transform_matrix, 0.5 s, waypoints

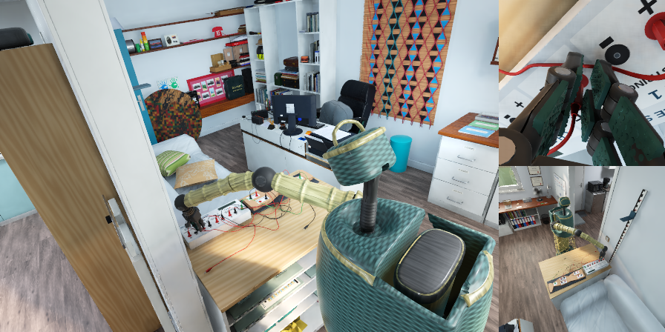R 955 140 916, 10 -28 -95, 93 37 -1, 11. Base. Camera -257 654 1954, 69 -54 -48, -66 -74 -13
matrix: -0.354 0.930 0.101 0.955 0.886 0.368 -0.282 0.140 -0.299 -0.010 -0.954 0.916; gripper: 0.011
base: 0.000 0.000 0.000

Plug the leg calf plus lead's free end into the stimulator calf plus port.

matrix: -0.355 0.929 0.100 0.954 0.886 0.369 -0.279 0.140 -0.297 -0.011 -0.955 0.887; gripper: 0.000
